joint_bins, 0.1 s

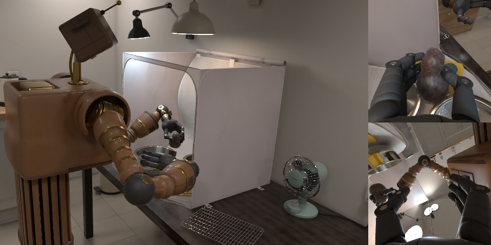R joints -23 66 123 -36 69 15, 311 -189 235, -16 98 -10, -93 -11 34, 83, tips 0 -52 145, 23 49 147, 0 49 147, -23 49 147. L joints 33 -6 88 67 -109 10, 565 -14 235, -15 -90 -40, -93 26 -25, 20, tips 0 20 144, 23 -18 146, 0 -18 146, -23 -19 146. Torso joints 714. Camera -424 -1406 816, 57 77 -28, 81 -58 6

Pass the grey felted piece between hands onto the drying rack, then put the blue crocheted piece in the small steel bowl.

130 119 133 119 120 129 172 128 128 128 128 128 128 128 128 128 128 128 128 119 130 138 144 131 135 11 128 128 128 128 128 128 128 128 128 128 128 128 128
